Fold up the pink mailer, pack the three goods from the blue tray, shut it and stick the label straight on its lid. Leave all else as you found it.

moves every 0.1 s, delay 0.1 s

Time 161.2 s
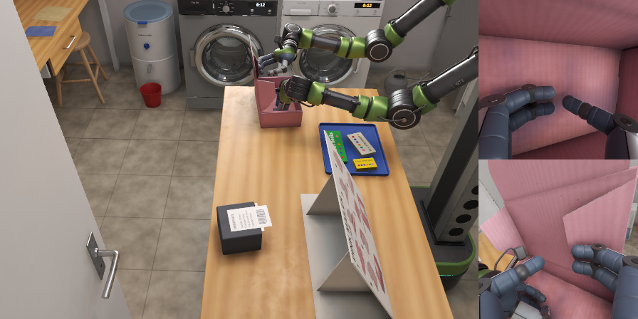C544 R516720597428528437440520577033t500474629i512524630m488525631e630712635 L531753587474592530503470595009t500514630i512487631m488489631e628713531

R507500500
R521498502500500500500
R534496505500501500500i500501500 Lm500481509
R543494508501503500500i500501500
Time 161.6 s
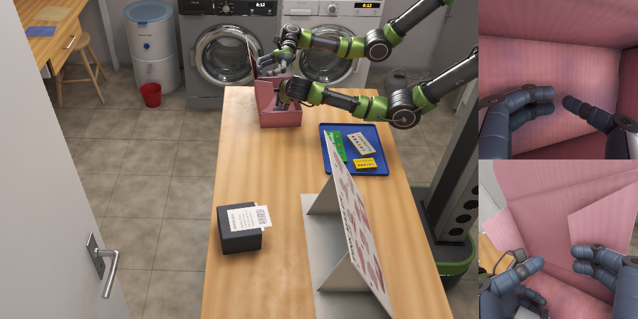C544 R521720597427528437441520578033t500474629i512524630m488525631e635716634 L531753587474592530503470595009t500514630i512487631m488489631e628713531

R547490513502506500500
R545487515503508500500
R531489512502507500500
Lm500480509
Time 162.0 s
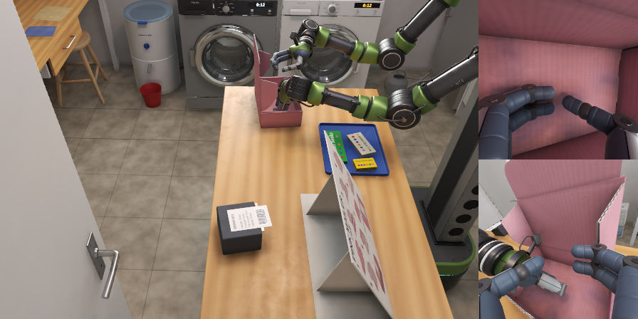C544 R535716602423529443446518582034t500474629i512524630m488525631e651725633 L531753587474592530503470595009t500514630i512487631m488489631e628713531

hold
hold
hold
hold
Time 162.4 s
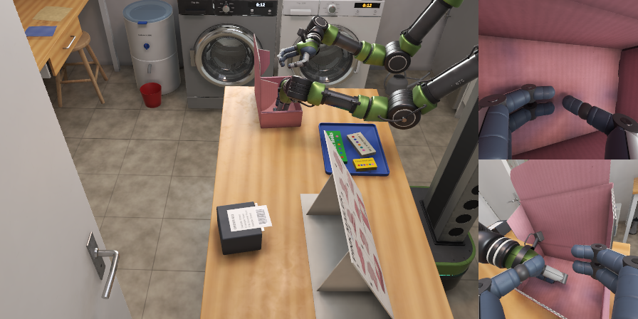C544 R537715602422530445448518584034t500474629i512524630m488525631e653726633 L531753587474592530503469595009t500514630i512487631m488489631e628713531

hold
Lm500480509
R498501499
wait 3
R503502506503502494500 L502500500m500479509
R507503512505504487500 L502481499
